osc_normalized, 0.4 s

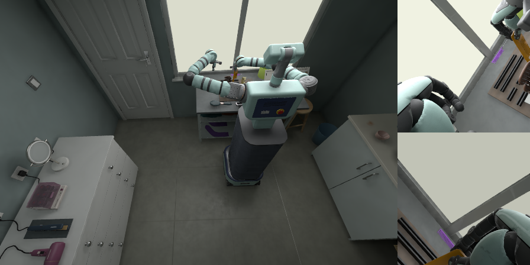R 578 119 1032, 13 -6 -99, 99 3 13, 0, tips 12 32 104, 17 43 105, 4 44 105. L 474 329 1123, 0 0 -100, -97 26 0, 18, tips 14 -18 90, 14 -61 92, 5 -37 62. Base. Camera -789 454 1996, 57 2 -82, -2 -100 -4

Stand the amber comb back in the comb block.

[0.000, 0.004, -0.065, 0.000, 0.000, 0.000, 0.99, 0.000, 0.000, 0.000, 0.000, 0.000, 0.000, 0.000, 0.000, 0.000, 0.000, 0.000, 0.000, 0.000, 0.000, 0.000, 0.53, 0.000, 0.000, 0.000, 0.000, 0.000, 0.000, 0.000, 0.000, 0.000, 0.000, 0.000, 0.000]
